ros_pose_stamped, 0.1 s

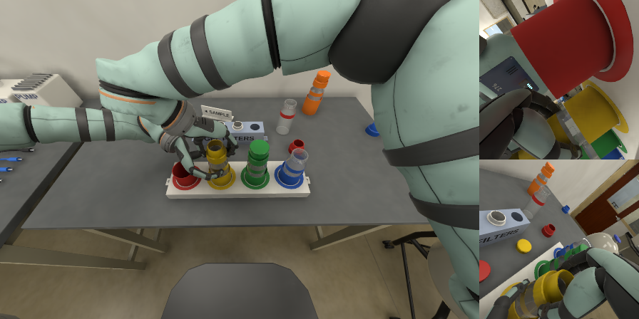R 414 57 143, -1 0 -100, 17 -99 0, 42, tips 12 12 104, 18 66 105, 3 66 105. L 410 58 93, 10 -95 -29, 99 10 0, 41, tips 13 -11 105, 18 -64 105, 4 -64 105. Base. Head 0 43. Camera 173 2 442, 59 0 -81, 0 -100 0
right_pose: {position: {x: 0.4137, y: 0.0575, z: 0.1426}, orientation: {x: -0.997, y: -0.083, z: 0.003, w: 0.002}}
right_gripper: {position: 0.0419}
right_thumb: {thumb_x: 0.0118, thumb_y: 0.0118, thumb_z: 0.1045}
right_index: {index_x: 0.0176, index_y: 0.0663, index_z: 0.1052}
right_middle: {middle_x: 0.0027, middle_y: 0.0663, middle_z: 0.1052}
left_pose: {position: {x: 0.4095, y: 0.0579, z: 0.0926}, orientation: {x: 0.538, y: 0.597, z: -0.399, w: 0.441}}
left_gripper: {position: 0.0412}
left_thumb: {thumb_x: 0.0130, thumb_y: -0.0105, thumb_z: 0.1047}
left_index: {index_x: 0.0177, index_y: -0.0641, index_z: 0.1052}
left_middle: {middle_x: 0.0038, middle_y: -0.0645, middle_z: 0.1052}
base: {forward: 0.0000, left: 0.0000, turn_left: 0.000}
head: {pan: 0.000, tilt: 0.751}

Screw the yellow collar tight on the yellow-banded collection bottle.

right_pose: {position: {x: 0.4142, y: 0.0573, z: 0.1423}, orientation: {x: -0.989, y: 0.150, z: 0.003, w: 0.002}}
right_gripper: {position: 0.0272}
right_thumb: {thumb_x: 0.0158, thumb_y: 0.0398, thumb_z: 0.0975}
right_index: {index_x: 0.0168, index_y: 0.0466, index_z: 0.1012}
right_middle: {middle_x: 0.0032, middle_y: 0.0557, middle_z: 0.1029}
left_pose: {position: {x: 0.4094, y: 0.0575, z: 0.0931}, orientation: {x: 0.538, y: 0.598, z: -0.399, w: 0.441}}
left_gripper: {position: 0.0263}
left_thumb: {thumb_x: 0.0155, thumb_y: -0.0436, thumb_z: 0.0956}
left_index: {index_x: 0.0170, index_y: -0.0429, index_z: 0.0995}
left_middle: {middle_x: 0.0032, middle_y: -0.0534, middle_z: 0.1022}
base: {forward: -0.0002, left: 0.0001, turn_left: 0.000}
